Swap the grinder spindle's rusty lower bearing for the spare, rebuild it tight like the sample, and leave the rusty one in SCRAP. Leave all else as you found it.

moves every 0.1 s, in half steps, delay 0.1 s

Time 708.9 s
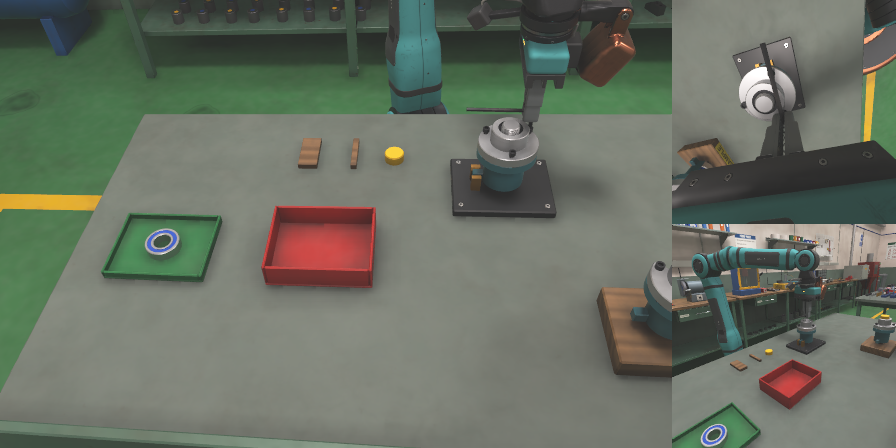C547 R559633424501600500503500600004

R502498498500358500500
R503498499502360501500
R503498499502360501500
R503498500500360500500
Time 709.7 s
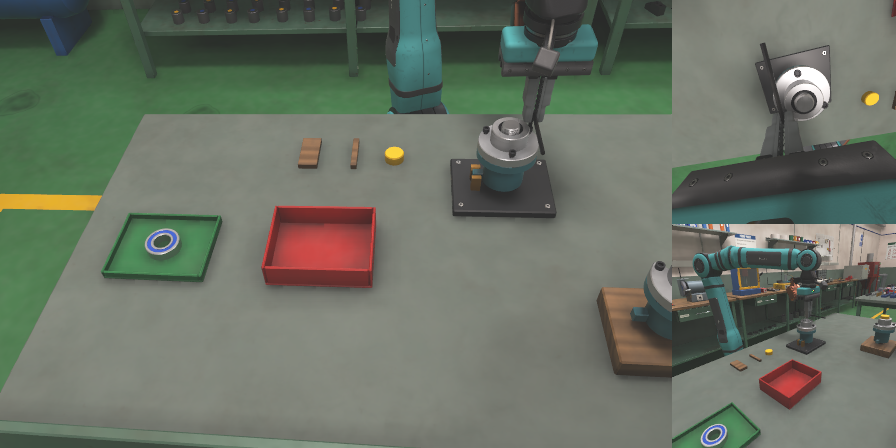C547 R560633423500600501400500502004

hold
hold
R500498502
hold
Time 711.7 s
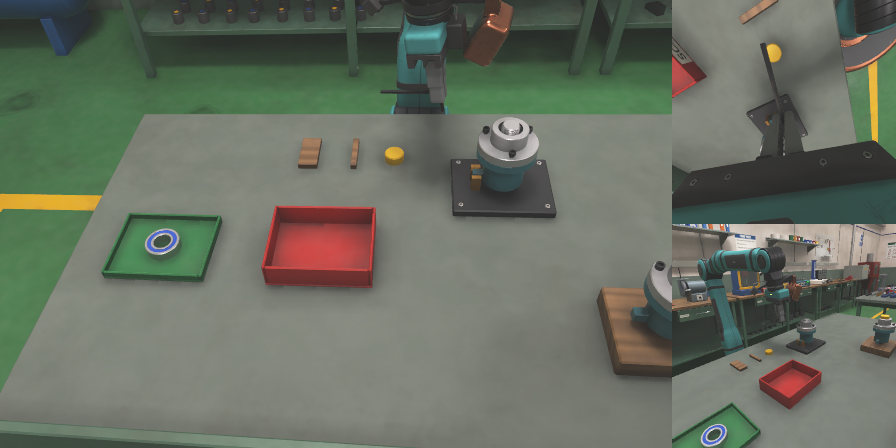C547 R525633438514599493550499587004

R420526530494634497500
R418526531493636498500
R417526532491636498500
R414526534490636502500
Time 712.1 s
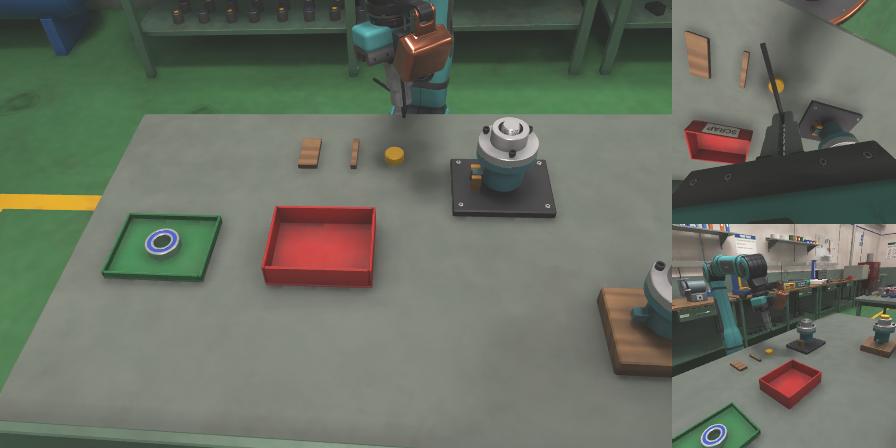C547 R513637442508598482594499535004

R415526533491636504500
R412526535492636506500
R412524537491636505500
R412526538492636507500
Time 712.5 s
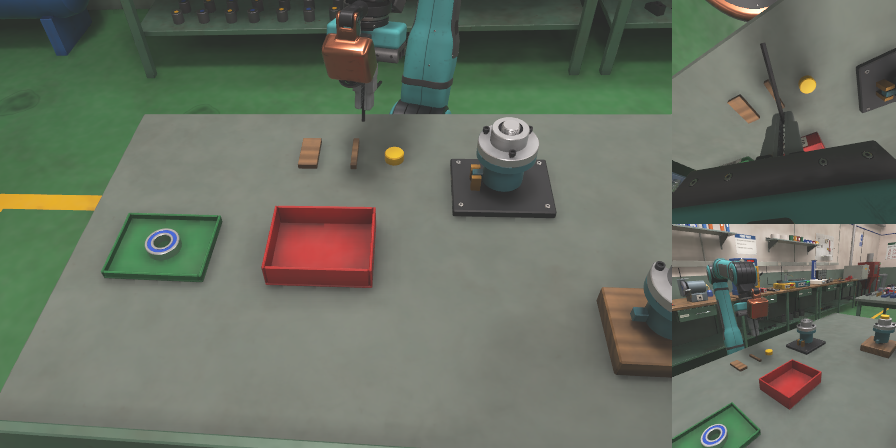C547 R497643449488597478586499448004

R414526540495636510500
R415526540497634511500
R422530540499624512500
R434540533500604509500
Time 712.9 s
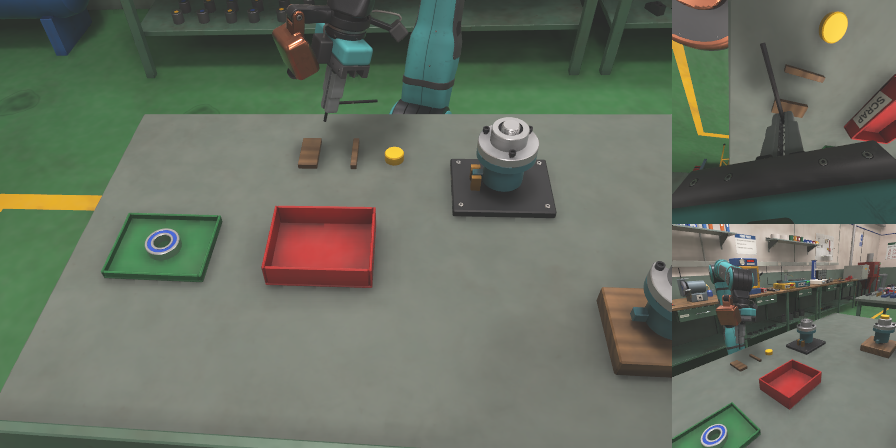C547 R484647454473596490533499406004

R454550526500576506500
R475552514502542504500
R490548506
R498536504500506502500
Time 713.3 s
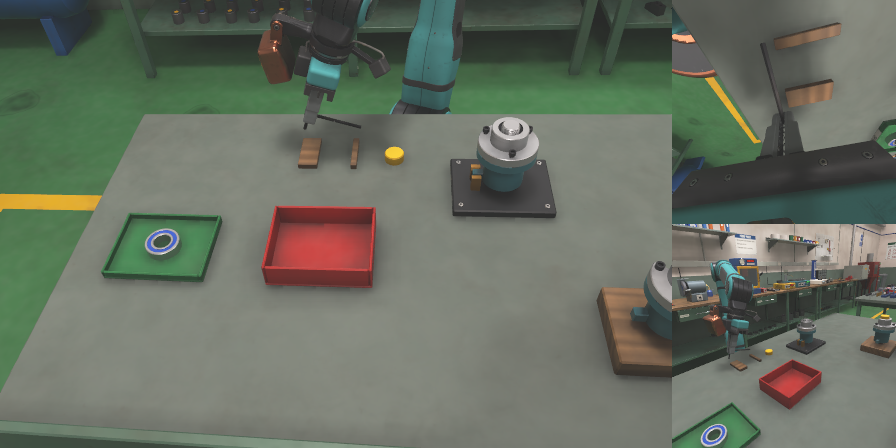C547 R477656458468595503491500400004

R500524502
R500512502500500500500
hold
hold
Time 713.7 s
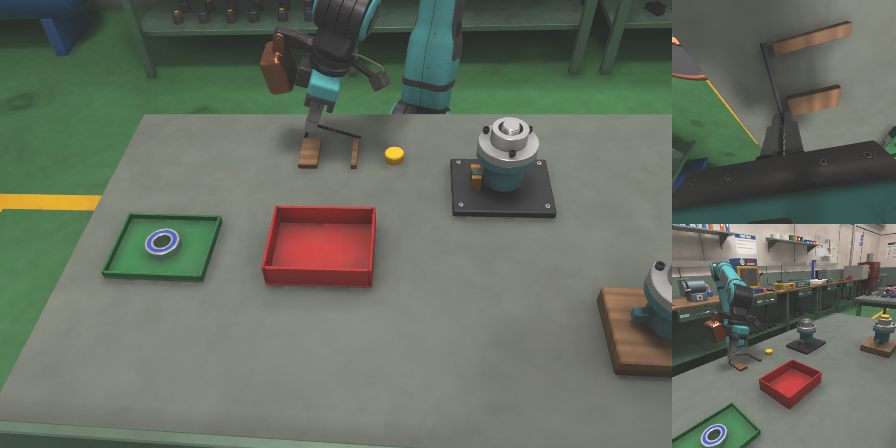C547 R477660458467594503490500400004

hold
R500498502500500500510
R500498500500500500508
hold
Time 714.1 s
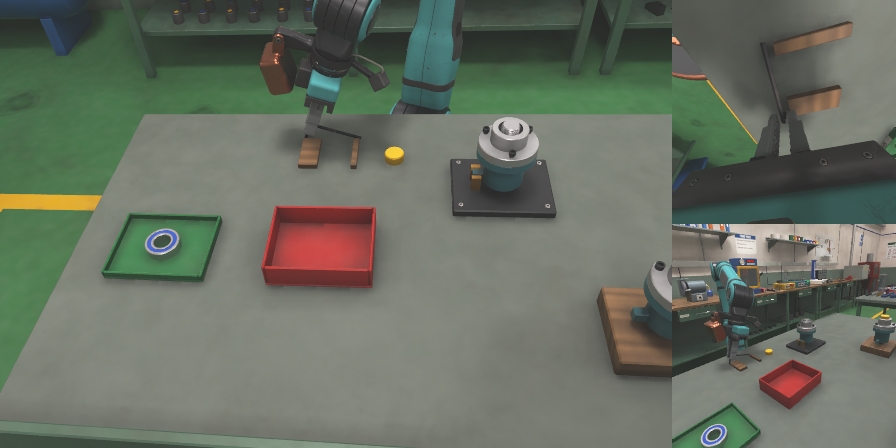C547 R477660458467594503490500400012

hold
R502498502
R512502501
R526504500
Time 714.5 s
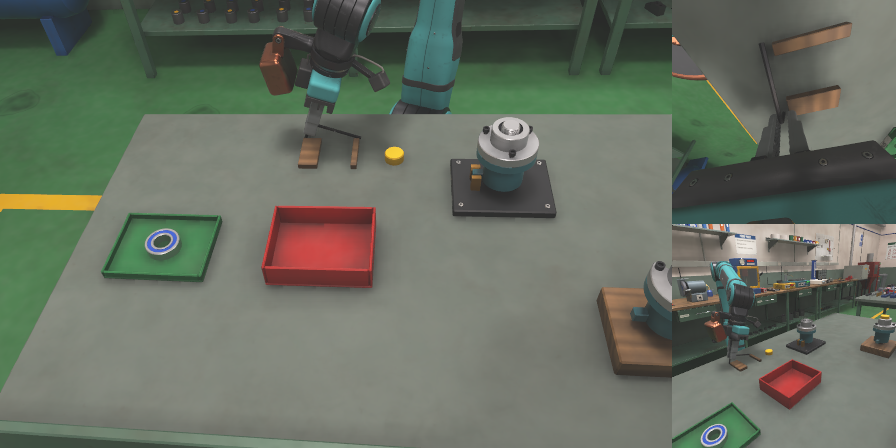C547 R477660458467594503490500400012

R534508499
R536508499500500498500
R530506499
R522504500
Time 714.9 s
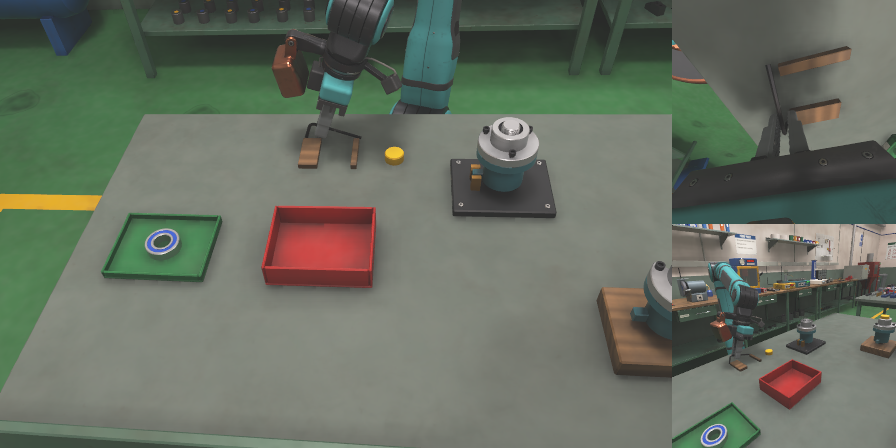C547 R482661458468595503490500400012

hold
R506500499
hold
R502498500500500500497
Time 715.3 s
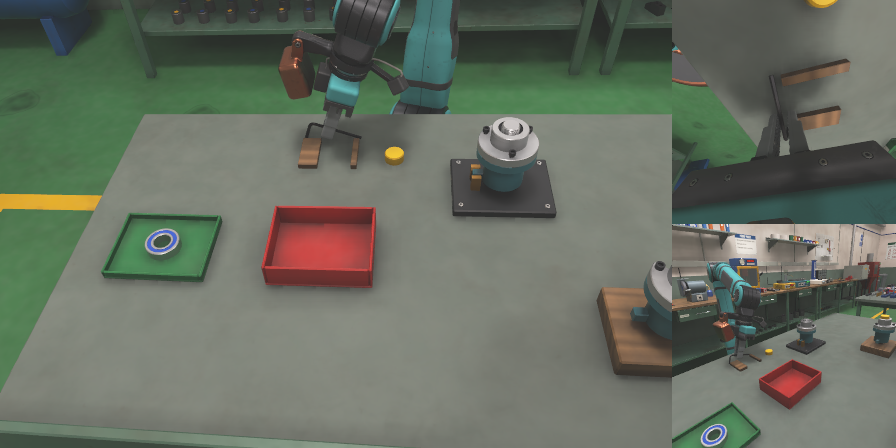C547 R484662458468595503490500400012

R500498502
hold
R500498502500500500497
hold
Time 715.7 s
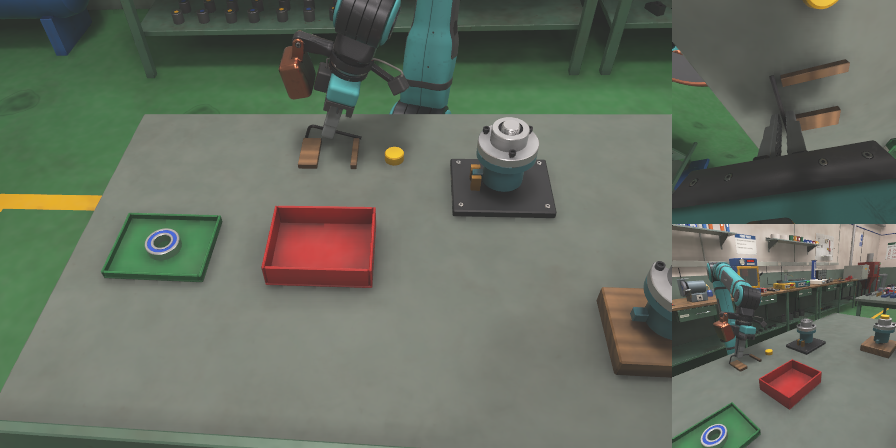C547 R484661458468595503490500400005

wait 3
R502484502497500488500
R506468499496500476500
R507460493487498467500
R507464485477496468500
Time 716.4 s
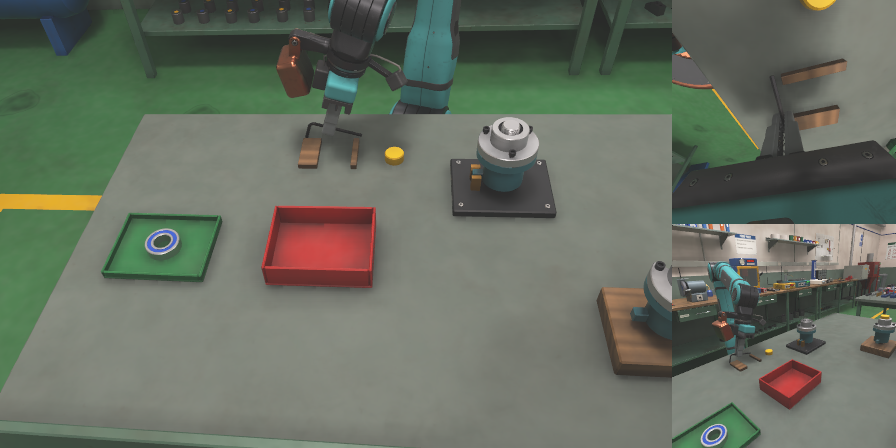C547 R485660458473596502490500400004

R502476480466494477500
R500486474459494486500
R497494470453496492500
R498496468451498494500
